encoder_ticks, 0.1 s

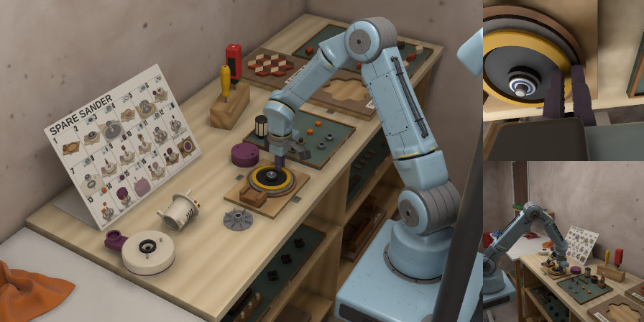R joints 31 36 25 114 -36 41 1, 513 -99 859, 0 0 -100, 0 -100 0, 8. Torso joints 476. Base. Camera -183 1172 1948, 44 -67 -60, -84 -54 -1
2403,2460,2336,3342,1633,2516,2055,8,476,0,0,2048

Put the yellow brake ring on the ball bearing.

2404,2461,2337,3343,1631,2515,2051,36,476,0,0,2048
